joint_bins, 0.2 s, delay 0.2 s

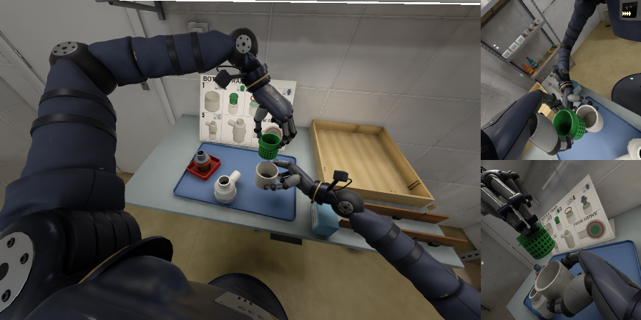R joints 44 33 -66 109 -93 22 -132, 434 103 122, -41 88 -24, 90 43 0, 61, tips 15 8 125, 24 83 125, 6 84 125, -10 42 56, -22 42 50. L joints 116 48 -103 102 133 -66 -45, 466 123 247, 0 1 -100, 5 100 1, 50, tips 15 -15 124, 24 -79 125, 6 -80 126, -10 -42 56, -22 -42 51. Torso joints 623. Camera 120 37 534, 60 31 -74, 46 -89 0

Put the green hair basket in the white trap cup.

128 128 128 128 128 128 128 122 128 128 128 128 128 128 128 128 128 128 128 128 128 128 128 125 127 128 132 127 129 126 93 128 128 128 128 128 128 128 128 128 128 128 128 128 128 128 128
